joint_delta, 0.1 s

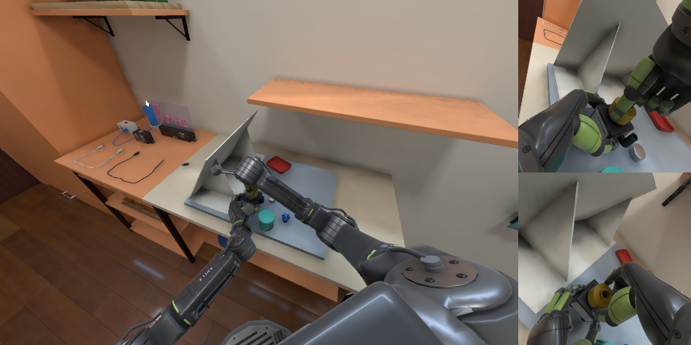R joints 37 23 -35 107 6 -108 63, 519 -200 104, 0 0 -100, 84 -54 0, 26, tips 15 18 124, 15 75 126, 7 43 74, -10 40 66, -22 39 60. L joints 27 -4 -65 81 -37 -53 140, 508 -186 56, 48 -77 -42, -85 -53 1, 60, tips 15 -11 124, 24 -87 125, 6 -86 126, -10 -43 56, -22 -42 51. Torso joints 432. Base. Head -25 42. Camera 99 -37 608, 67 -31 -67, -42 -91 0

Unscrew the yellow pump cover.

R493519505515531531462483t502521496i502479495m500500498r500500498l501500498 L500500500501502499499485t505454486i498526497m499524495r500501500l500500500
